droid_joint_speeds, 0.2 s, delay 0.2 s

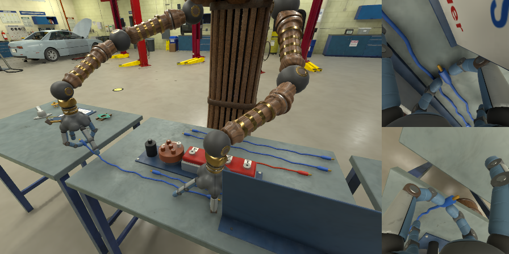R joints 52 75 -108 52 89 -66 -166, 763 -575 80, 0 1 -100, -98 20 0, 11, tips 0 -15 161, 116 0 177, 0 15 161, -116 0 177. L joints 18 54 -77 52 57 -80 -129, 773 109 4, -8 -3 -100, 95 31 -8, 27, tips 0 23 163, 146 0 157, 0 -23 163, -146 0 158. Torso joints 533. Base. Camera 1211 215 592, -79 -34 -51, -39 92 -2

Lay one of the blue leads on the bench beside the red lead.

[0.00, 0.00, 0.00, 0.00, 0.00, 0.00, 0.00, 1.00, 0.000, 0.000, 0.000, 0.000, 0.000, 0.000, 0.000, 0.000, 0.000, 0.000, 0.000, 0.000, 0.00, 0.00, 0.00, 0.00, 0.00, 0.00, 0.00, 0.88, 0.000, -0.017, -0.002, 0.000, 0.000, 0.000, 0.000, 0.014, 0.000, 0.000, 0.000, 0.000, 0.000, 0.000, 0.000, 0.00]
